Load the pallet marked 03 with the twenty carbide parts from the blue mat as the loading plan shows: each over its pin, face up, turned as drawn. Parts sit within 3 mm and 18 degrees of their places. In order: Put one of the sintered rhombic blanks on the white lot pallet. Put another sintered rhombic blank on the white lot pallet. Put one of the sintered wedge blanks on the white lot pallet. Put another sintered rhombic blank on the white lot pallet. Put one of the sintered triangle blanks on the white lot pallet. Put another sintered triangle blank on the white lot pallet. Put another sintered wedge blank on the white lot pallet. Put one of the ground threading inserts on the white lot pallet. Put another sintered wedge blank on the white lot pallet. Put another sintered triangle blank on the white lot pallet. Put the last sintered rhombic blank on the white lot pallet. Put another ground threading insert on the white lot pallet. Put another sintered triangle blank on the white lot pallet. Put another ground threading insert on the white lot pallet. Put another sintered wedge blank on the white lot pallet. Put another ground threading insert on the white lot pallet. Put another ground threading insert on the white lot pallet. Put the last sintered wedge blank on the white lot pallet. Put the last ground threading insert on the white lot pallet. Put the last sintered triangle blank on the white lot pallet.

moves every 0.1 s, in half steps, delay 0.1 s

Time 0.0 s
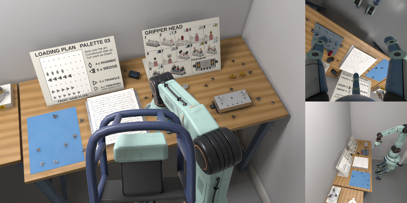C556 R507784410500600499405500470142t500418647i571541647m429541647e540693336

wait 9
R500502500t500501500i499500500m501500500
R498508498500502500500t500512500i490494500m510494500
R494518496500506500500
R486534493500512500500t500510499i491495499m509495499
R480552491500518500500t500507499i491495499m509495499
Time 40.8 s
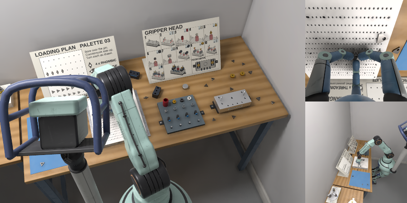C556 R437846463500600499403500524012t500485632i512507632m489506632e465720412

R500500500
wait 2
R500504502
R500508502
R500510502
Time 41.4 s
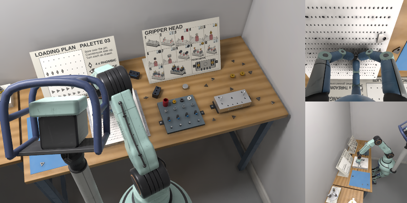C556 R437847463500600500403500525012t500485632i512507632m489506632e465720412

R500508502
R500506500
hold
hold
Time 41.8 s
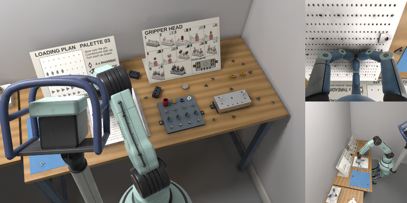C556 R437848463500600500403500525012t500485632i512507632m489506632e465721413

hold
Rt500502498i497497498m502498499
Rt500500501i499500500m501500500
Rt500498500i502501500m498501500
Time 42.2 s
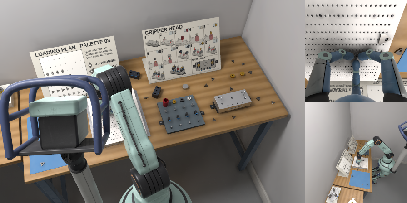C556 R437848463500600500403500525012t500485632i512507632m489506632e465721413

Rt500497500
hold
Rt500499500i502501500m497501500
R500498500m498501500
R500496500
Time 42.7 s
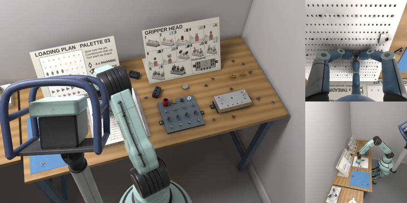C556 R437848463500600500403500525017t500482632i514508632m487507632e465721413

R500494500m499501501
R500492500
R500492500
hold
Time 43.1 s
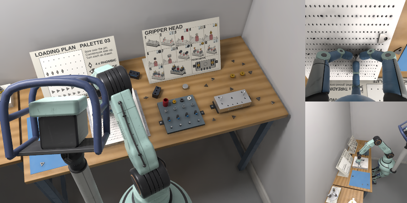C556 R437847463500600500403500525019t500482633i515508632m485508633e465720412

hold
hold
R494492498t500497500i503502500m497502500
R488486493500498500500
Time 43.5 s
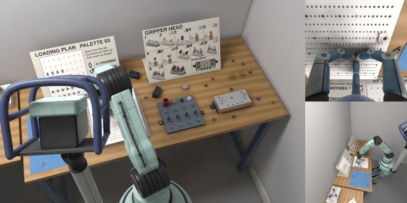C556 R436846463500600499403500525020t500482633i515509632m485509633e465720412

R473486483500494500500
R455490472500490500500
R430494455500484500500
R409498442500480500500
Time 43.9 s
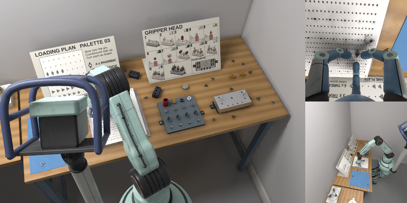C556 R427844456500600500401500517025t500479633i518510632m482510633e461718408

R397502435500478502500
R397504435500478502500
R397506435500478500500
R397506433498476500500
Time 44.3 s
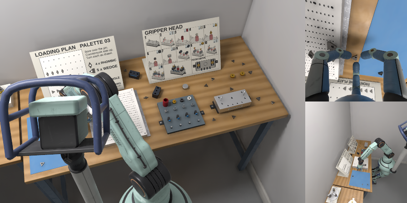C556 R407844444500600500400500502025t500479633i518510632m482510633e453719404

R397506435498476502500
R397504435500478502500
R397506435500478502500
R397508435500478502500
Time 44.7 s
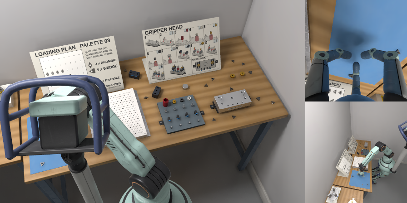C556 R384845429501600500401501485025t500479633i518510632m482510633e441724398

R399510435500478502500
R407514440500480502500
R432518457498484502500
R457520474498490502500
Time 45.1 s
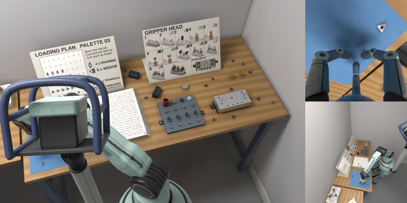C556 R362849415501600500405500468025t500479633i518510632m482510633e427734390

R481518487
R494516496
R500510500
hold
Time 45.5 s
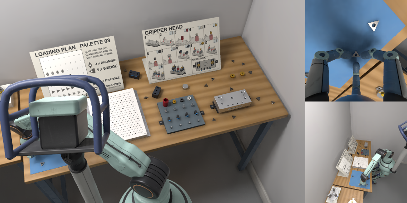C556 R359852413500600500406500466025t500479633i518510632m482510633e424737390

R502502500
hold
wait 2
R498508500t500506500i496498500m504497500
R498518502
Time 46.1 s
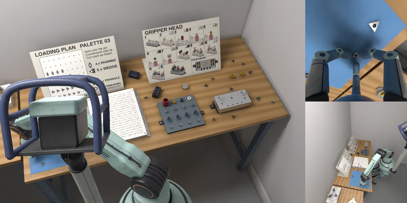C556 R360852413500600499406500467025t500479633i518510632m482510633e424737390

R500518502t500505500i496498500m505497500
R500514500t500504500i496497500m505497500
Rt500504500i496497500m505497500
Rt500504500i496497500m505498500
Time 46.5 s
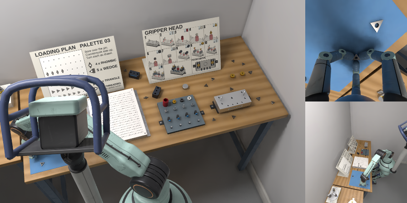C556 R359855413500600499406499467014t500486632i514508633m487507633e423739390

Rt500504500i496498500m505498500
Rt500500499i499499499m501499499
Rt500502498i496498497m504498497
Ri495497496m504498496
Rt500503498i496498497
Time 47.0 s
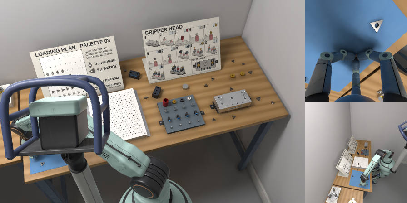C556 R359855413500600500406499467008t500488632i511506632m490505632e423739390

hold
Rm504498498
R500500500
R500498500
R500498500
R500496500
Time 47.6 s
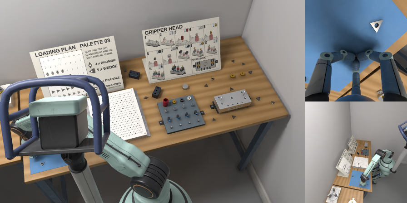C556 R359855413500600499406499467007t500488632i511506632m491505632e423739390

R500488500t500503498i495497497m505497497
R504482500t500504498m505497496
R522478505500506500500
R546476510500514500500
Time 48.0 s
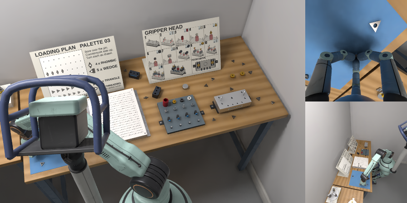C556 R361852414500600500405500468007t500488632i511506632m491505632e426735390

R577478518500524500500
R603480523500534498500
R615484527500538498500
R619488528500538498500
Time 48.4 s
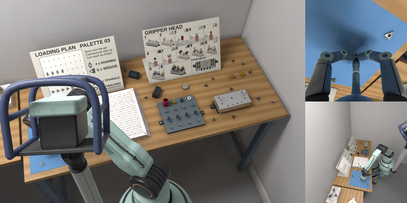C556 R382848418500600500400500491007t500488632i511506632m491505632e438723393

R617490527500536500500
R617490527500538500500
R619490528498538498500
R619490526498538498500
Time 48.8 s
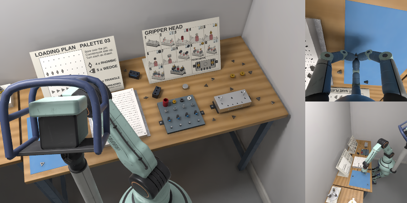C556 R408845425499600500402499520007t500488632i511506632m491505632e452714395

R619490528500538498500
R617490527500538498500
R617490526500536498500
R619492528500538498500
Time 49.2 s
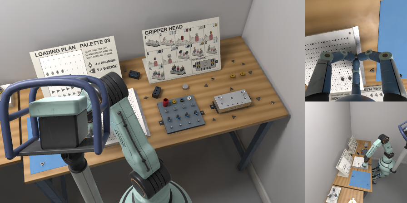C556 R434843430499600500412499547007t500488632i511506632m491505632e466708396

R617496528500536498500
R611500525500534498500
R583506518500526496500
R549512512500516496500
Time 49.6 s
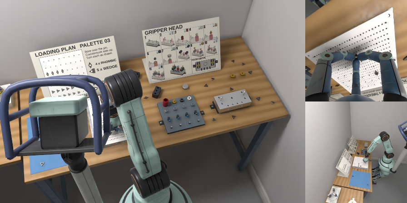C556 R455843435499600500425499566007t500488632i511506632m491505632e475705396

R524516507500508498500
R508516504
R500510502
R498506500
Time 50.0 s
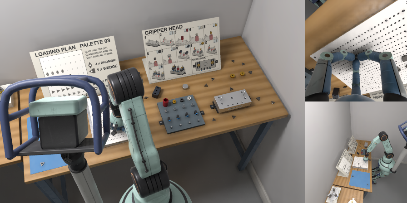C556 R460846437500600500428500570007t500488632i511506632m491505632e476707400

hold
hold
hold
R500504502
R500508502
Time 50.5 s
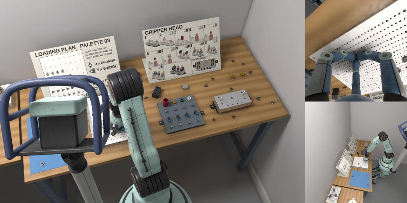C556 R459847436500600500428500570007t500488632i511506632m491505632e476707400

R500510502
R500510500
R500508500t500504497i495496496m505496496
R500506500
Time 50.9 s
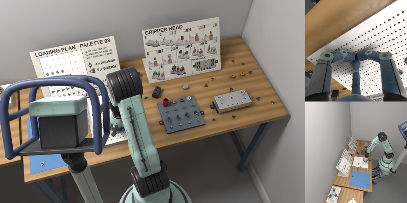C556 R460849437500600500428500570007t500488632i511506632m491505632e476708402

hold
hold
R500500500
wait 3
Rt500502498i497498498m503498498
R500502500t500501500i499500500m501500500
Rt500498500i502501500m498501500
Rt500496500i504502500m496502500
Rt500491500i508504500m491505500
Ri506504501
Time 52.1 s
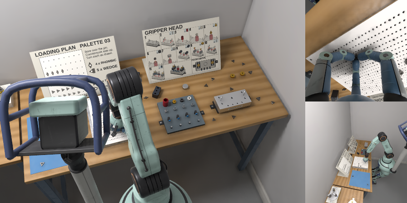C556 R460849437500600500428500570011t500486632i512507632m489506632e475709402

Rt500496501
Rt500499501
hold
R500498500
R500494500i501501501m500500501
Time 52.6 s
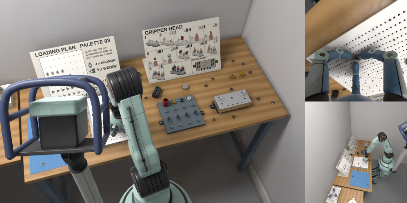C556 R460849437500600500428500570025t500479633i517510632m482510632e475708402

R500486500
R492482496
R473480487500498500500
R447482477500494500500
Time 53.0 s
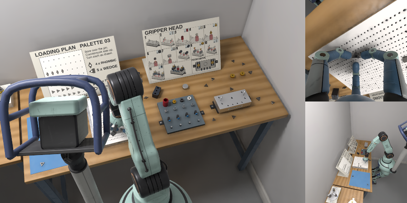C556 R459846436500600500428500570026t500479633i518511633m482510633e476707400

R418486464500492500500
R398492455500492500500
R390496451500490500500
R388500449498490502500
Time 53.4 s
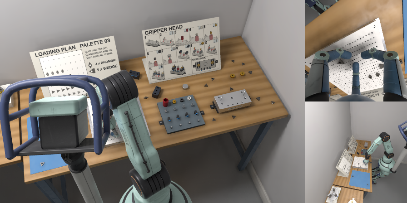C556 R442843429501600501425500566026t500479633i518511633m482510633e470706394

R388500449498490502500
R386500451498488502500
R388500451498490502500
R388500449500490502500
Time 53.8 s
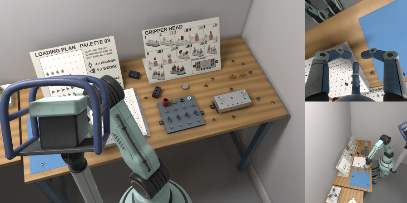C556 R415843417501600500419501559026t500479633i518511633m482510633e455710390

R386500449500490502500
R388502449498490502500
R388504451498490502500
R390508451498490502500
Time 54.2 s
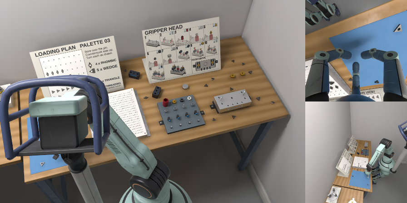C556 R391843405501600500415501553026t500479633i518511633m482510633e442716385

R394518453500490502500
R410526460500490502500
R439534473
R471534487500498502500
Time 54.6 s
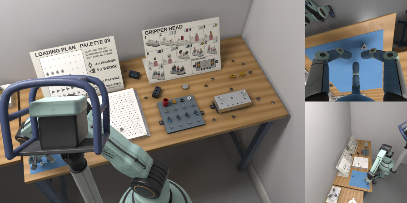C556 R370847396501600500411501546026t500479633i518511633m482510633e429725381

R490524496500498502500
R498516500
R500510500
hold
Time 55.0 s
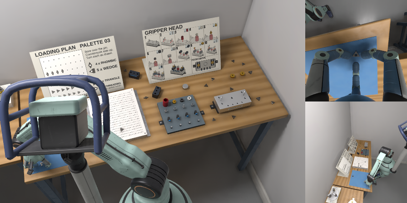C556 R367852395500600500411500546026t500479633i518511633m482510633e427728382

hold
hold
R500510502t500505500i495497500m505498500
R500518502
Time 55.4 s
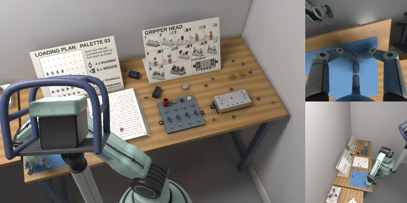C556 R368853395500600500411500546024t500480633i517510633m482510633e427729382

R500518502t500505500m505497500
R502514500t500504500i495497500m505497500
R502508500t500504500i495497500m505497500
Rt500504500m505497500
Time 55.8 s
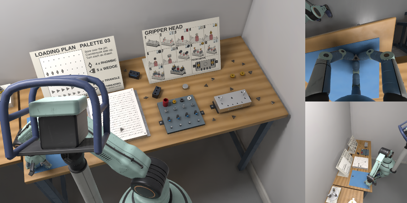C556 R368855395500600500411500546011t500486633i512507633m488507633e426730382

Rt500504500i495497500m505497500
Rt500500499i498499498m502499498
Rt500502497i495497496m504498496
hold
hold
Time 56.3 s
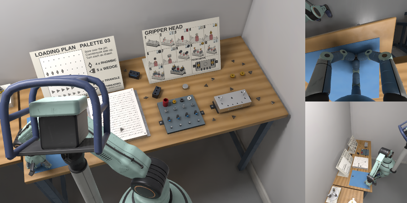C556 R367855395500600500411500546008t500488632i510506632m490506632e426730382

Rt500502499i496498498m504498498
hold
R500500500
R500498500
R500498500
R502496500
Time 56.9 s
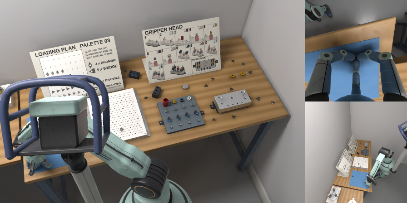C556 R367855395500600500411500546007t500488632i510506632m490506632e426730382

R502488500t500503499i496497497m505497497
R504480502t500504498i495497496
R522478509500502500500m505497496
R545478520500506500500
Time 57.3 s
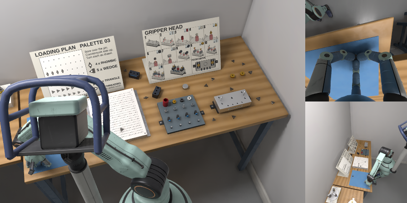C556 R369852395500600500411500546007t500488632i510506632m490505632e427728382

R576478536500508500500
R600480547500510500500
R612482551500512500500
R614486551500512498500
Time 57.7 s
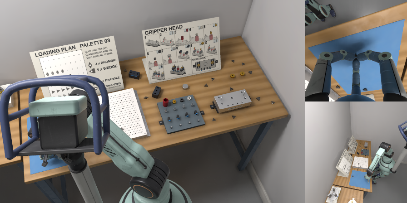C556 R386848404499600500414499552007t500488632i510506632m490505632e437720385

R614488551500512498500
R612488551500512498500
R612488553500510498500
R614490553500510498500
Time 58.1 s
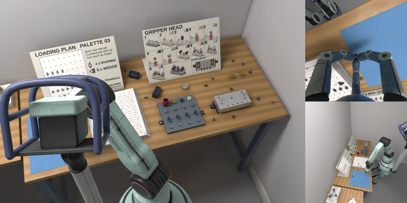C556 R411845415499600500419499559007t500488632i510506632m490505632e452711390

R614490553500512498500
R614490551500512498500
R612492551500512498500
R608498551500512498500
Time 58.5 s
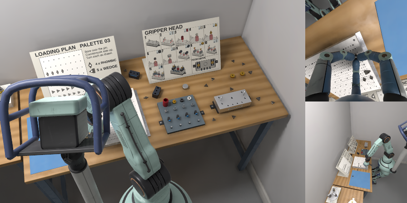C556 R439843428499600499425500567007t500488632i510506632m490505632e469706394

R582506540500508496500
R555512527502504496500
R527516513502502498500
R508516504
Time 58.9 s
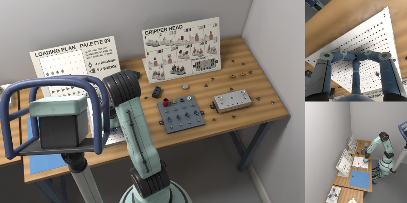C556 R452845434499600500428500570007t500488632i510506632m490505632e474707398

R500510500
R500506500
hold
hold
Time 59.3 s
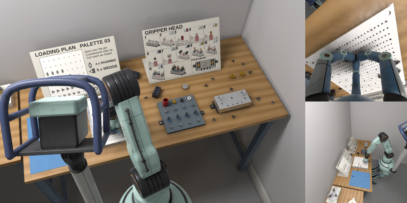C556 R452846434500600500428500570007t500488632i510506632m490505632e473707399

hold
R500504502
R502508504
R504510504
R502510500
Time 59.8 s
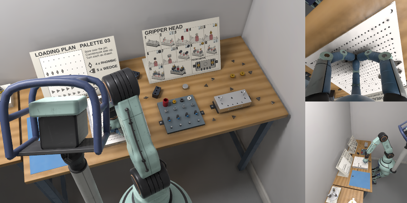C556 R453848435500600500428500570007t500488632i510506632m490505632e472708400

R500508500
R500506500
R500504500
hold
hold
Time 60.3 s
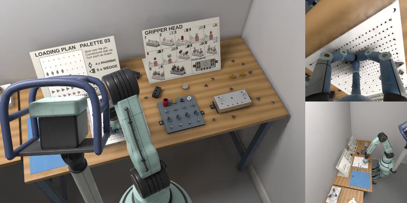C556 R453849435500600500428500570007t500488632i510506632m490506632e472709401

R500500500
Ri495496497m505496497
hold
hold
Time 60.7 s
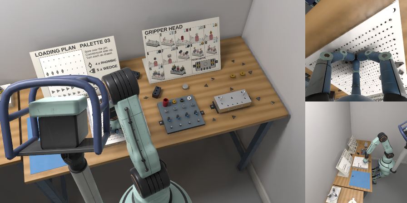C556 R453849435500600500428500570007t500488632i510506632m490506632e472709401

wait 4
Rt500503498i497497497m503497497
R500502500t500501499i499499499m501499499
Rt500499500i501501500m499501500
Rt500496500i503502500m497502500
R500502500t500494500i506503500m494503500
Rt500491500i509505500m491505500
Rt500494501i507504501
Rm496503501
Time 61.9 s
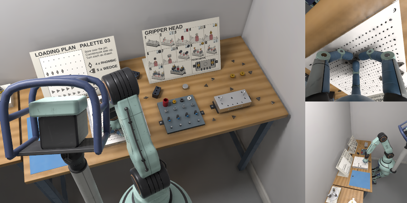C556 R453849435500600500428500570023t500480632i516509632m484509632e472709401

hold
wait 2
R500498500
R500496500
R498488500
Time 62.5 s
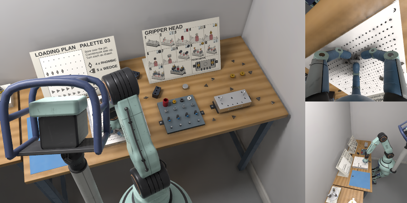C556 R453848435500600500428500570028t500478633i519511633m481511633e472709401

R492480502
R472478509
R443480519
R411484530
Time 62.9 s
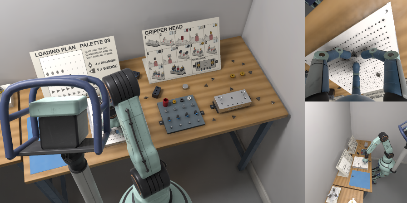C556 R448844436500600500428500570028t500478633i519511633m481511633e471708398

R388488535
R376492538
R378496538
R376496538
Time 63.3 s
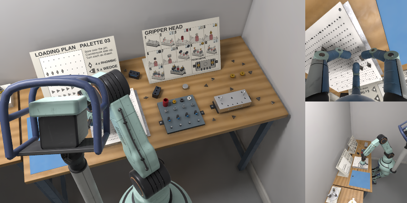C556 R424842444501600500428501570028t500478633i519511633m481511633e459715402

R376496538
R376496538
R378496538
R380498538
